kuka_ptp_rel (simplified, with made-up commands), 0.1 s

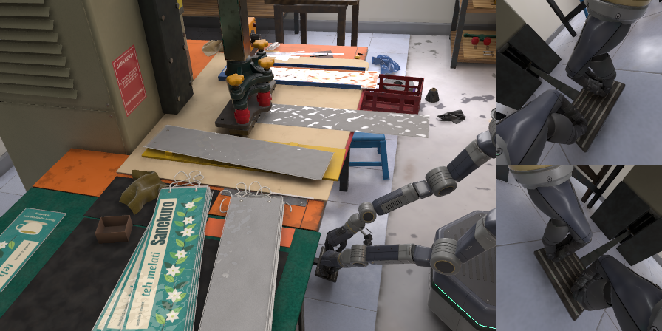R joints -4 39 -33 26 38 -20 -21, 621 -36 75, 10 5 -99, 88 46 11, 0, tips 13 41 124, 20 47 124, 4 46 123, -13 49 121, -27 53 109. L joints -14 36 8 28 24 -25 -40, 621 48 75, 9 -4 -99, -88 46 -10, 0, tips 14 -40 124, 21 -47 125, 4 -47 123, -12 -49 121, -28 -53 109. Torso joints 14. Base. Camera 422 1336 1580, 29 -75 -59, -95 -30 -9

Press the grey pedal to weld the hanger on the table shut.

SET_base({forward 0.3, left 0.0, turn_left -0.01})
